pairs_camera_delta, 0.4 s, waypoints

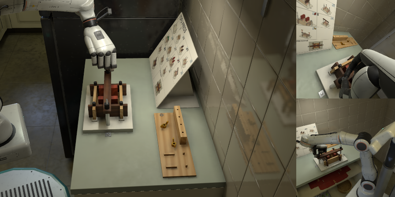R -184 -130 1466, -3 78 62, 57 53 -63, 0, tips 24 52 154, 26 81 157, 10 62 95, -14 59 85, -31 57 77. Base. Camera 950, 3 -78 -62

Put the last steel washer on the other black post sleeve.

position x=+0 y=+0 z=+0 rotation rx=+0.0 ry=+0.0 rz=+0.0 grip=+8 thumb thumb_x=+0 thumb_y=-7 thumb_z=+0 index index_x=-1 index_y=+8 index_z=+0 middle middle_x=+0 middle_y=-1 middle_z=+3 ring ring_x=+0 ring_y=-1 ring_z=+2 little little_x=+1 little_y=-1 little_z=+3 | base forward=+0 left=+0 turn_left=+0.0
